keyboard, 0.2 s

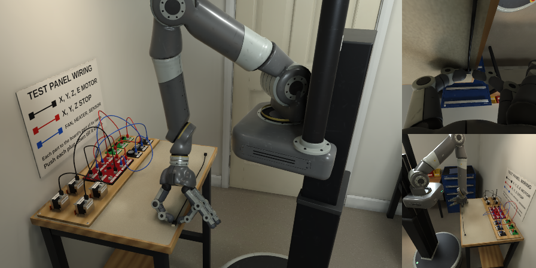R -87 687 753, -7 86 -51, 96 -8 -26, 11, tips 0 -18 158, 30 125 157, 0 17 160, -30 125 157. Base. Camera 694, 0 45 89, 100 1 0

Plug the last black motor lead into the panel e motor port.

> f1
